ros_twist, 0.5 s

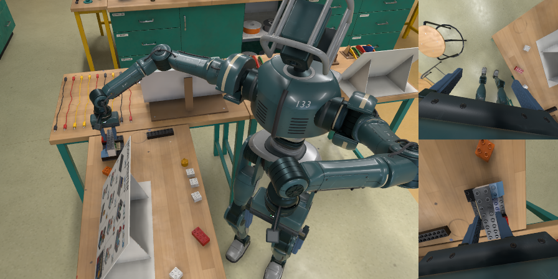R 317 -671 82, 0 0 -100, 72 -70 0, 34. L 530 160 371, 0 0 -100, 0 -100 0, 110. Base. Camera 935 243 1044, -61 -39 -69, -55 84 1

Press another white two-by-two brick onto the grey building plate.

right_twist: {linear: {x: -0.028, y: 0.055, z: 0.126}, angular: {x: 0.00, y: 0.00, z: 0.06}}
right_gripper: {position: 0.046}
left_twist: {linear: {x: 0.000, y: 0.000, z: 0.000}, angular: {x: 0.00, y: 0.00, z: 0.00}}
left_gripper: {position: 0.110}
cmd_vel: {linear: {x: 0.000, y: 0.000}, angular: {z: 0.000}}
